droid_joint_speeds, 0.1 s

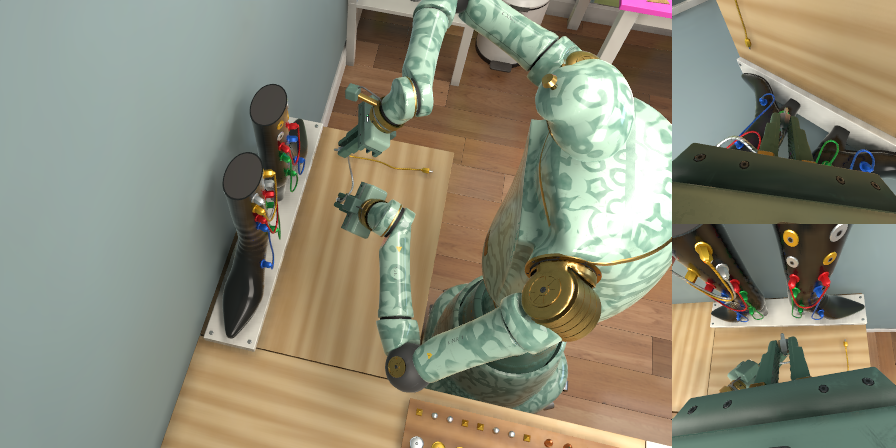R joints 109 31 -94 120 95 -96 111, 493 -66 318, 57 11 -82, 19 -98 0, 14. L joints 50 23 -69 114 39 -76 -81, 488 -32 155, 61 -48 -63, 21 86 -46, 12. Torso joints 340. Base. Camera 348 730 1459, 9 -47 -88, -97 -22 2

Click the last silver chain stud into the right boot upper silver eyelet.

[0.08, -0.17, -0.13, -0.27, 0.11, -0.16, 0.40, 1.00, -0.01, -0.03, 0.70, 0.09, 0.89, -0.59, 1.34, 1.00, 0.000, 0.000, 0.000, 0.00]
